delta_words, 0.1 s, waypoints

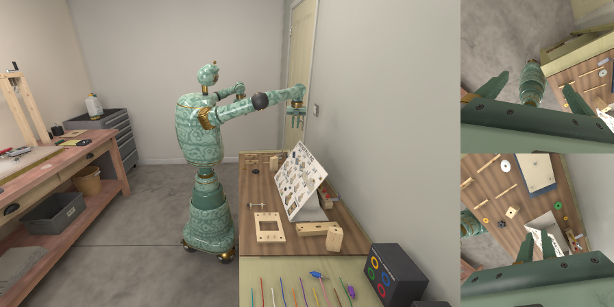R 386 412 1284, 0 100 0, 96 0 -29, 17. L 65 442 1810, -2 100 -1, 74 1 -67, 110. Base. Camera 765, -2 41 91, 100 5 0

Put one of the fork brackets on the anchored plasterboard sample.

R down 1 tipaway 0 L right 1 down 1 tipaway 0 B501499498
